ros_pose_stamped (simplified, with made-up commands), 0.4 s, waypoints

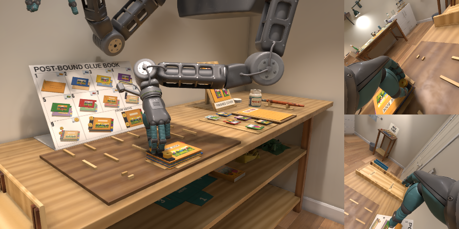R 506 -214 432, 0 0 -100, 100 0 0, 96, tips 15 -12 123, 21 106 124, 4 106 125, -13 107 122. L 379 51 52, -1 0 -100, -40 -92 0, 29, tips 15 -25 124, 24 -69 125, 6 -68 125, -10 -41 66. Base. Camera 883 596 333, -71 -67 -24, -69 73 0
right_pose: {position: {x: 0.5062, y: -0.2144, z: 0.4322}, orientation: {x: -0.707, y: -0.707, z: 0.000, w: 0.000}}
right_gripper: {position: 0.0960}
right_thumb: {thumb_x: 0.0149, thumb_y: -0.0120, thumb_z: 0.1231}
right_index: {index_x: 0.0211, index_y: 0.1056, index_z: 0.1242}
right_middle: {middle_x: 0.0039, middle_y: 0.1063, middle_z: 0.1253}
right_ring: {ring_x: -0.0126, ring_y: 0.1067, ring_z: 0.1216}
left_pose: {position: {x: 0.3793, y: 0.0507, z: 0.0524}, orientation: {x: 0.979, y: -0.204, z: -0.004, w: 0.001}}
left_gripper: {position: 0.0286}
left_thumb: {thumb_x: 0.0148, thumb_y: -0.0250, thumb_z: 0.1242}
left_index: {index_x: 0.0240, index_y: -0.0688, index_z: 0.1252}
left_middle: {middle_x: 0.0062, middle_y: -0.0683, middle_z: 0.1252}
left_ring: {ring_x: -0.0100, ring_y: -0.0407, ring_z: 0.0657}
base: {forward: 0.0000, left: 0.0000, turn_left: 0.000}

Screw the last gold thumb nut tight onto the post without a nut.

right_pose: {position: {x: 0.5062, y: -0.2144, z: 0.4320}, orientation: {x: -0.707, y: -0.707, z: 0.000, w: 0.000}}
left_pose: {position: {x: 0.3799, y: 0.0501, z: 0.0526}, orientation: {x: 0.943, y: -0.333, z: -0.003, w: 0.001}}
left_gripper: {position: 0.0185}
left_thumb: {thumb_x: 0.0148, thumb_y: -0.0289, thumb_z: 0.1242}
left_index: {index_x: 0.0240, index_y: -0.0632, index_z: 0.1252}
left_middle: {middle_x: 0.0062, middle_y: -0.0624, middle_z: 0.1252}
left_ring: {ring_x: -0.0100, ring_y: -0.0406, ring_z: 0.0652}
